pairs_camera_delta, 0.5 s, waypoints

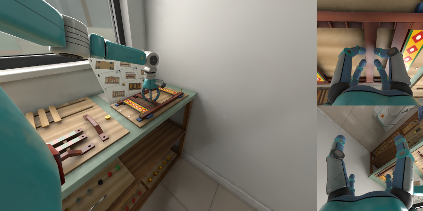R 291 -130 88, 0 85 53, -74 -35 57, 126, tips 0 -73 123, 72 0 123, 0 72 123, -72 0 123. L -45 -36 611, -1 85 53, 7 53 -85, 29, tips 0 21 122, 21 0 122, 0 -22 122, -22 0 123. Base. Head 42 32. Camera 331, 0 -85 -53

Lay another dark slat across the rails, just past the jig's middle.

R: position x=+0 y=+0 z=+0 | L: position x=+0 y=+1 z=+0 rotation rx=+0.4 ry=-0.2 rz=+0.4 grip=+18 thumb thumb_x=+0 thumb_y=+10 thumb_z=+1 index index_x=+9 index_y=+0 index_z=+1 middle middle_x=+0 middle_y=-9 middle_z=+1 ring ring_x=-8 ring_y=+0 ring_z=+0 | base forward=+0 left=+0 turn_left=+0.0
